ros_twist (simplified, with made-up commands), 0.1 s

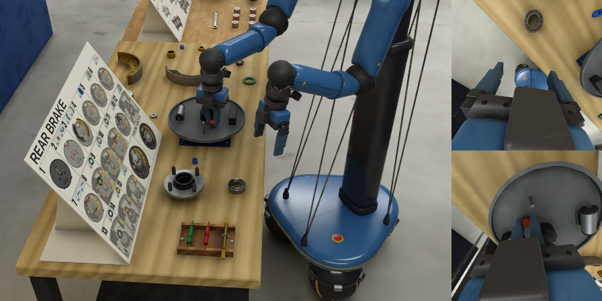R 570 11 940, 0 0 -100, 71 -71 0, 16. L 500 252 997, 14 1 -99, 8 -100 0, 94. Base. Camera 1182 1396 2038, -33 -70 -63, -90 43 -1

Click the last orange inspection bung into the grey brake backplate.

right_twist: {linear: {x: -0.001, y: 0.001, z: -0.058}, angular: {x: 0.00, y: 0.00, z: 0.00}}
right_gripper: {position: 0.000}
left_twist: {linear: {x: 0.000, y: 0.000, z: 0.000}, angular: {x: 0.00, y: 0.00, z: 0.00}}
left_gripper: {position: 0.094}
cmd_vel: {linear: {x: 0.000, y: 0.000}, angular: {z: 0.00}}
